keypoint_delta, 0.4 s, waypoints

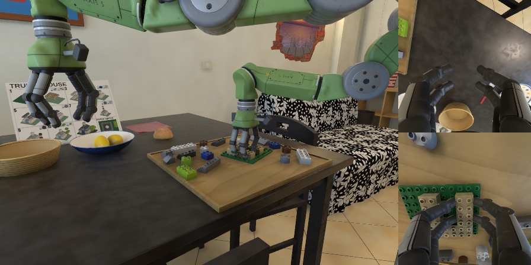R 156 271 749, 1 100 0, -65 0 -76, 24, tips 19 -20 145, 18 20 145, -18 20 144, -18 -20 145. L -272 87 461, 0 100 1, -55 0 -84, 44, tips 18 30 147, 18 -30 146, -18 -30 146, -18 30 146. Base. Camera 303, 0 26 97, 100 1 0

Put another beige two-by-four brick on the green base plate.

R500507500493500487512500510t500531483i500455471m500456474r500544472 L498501502499500495504500503i500500501m500500501r500500501 B500500500
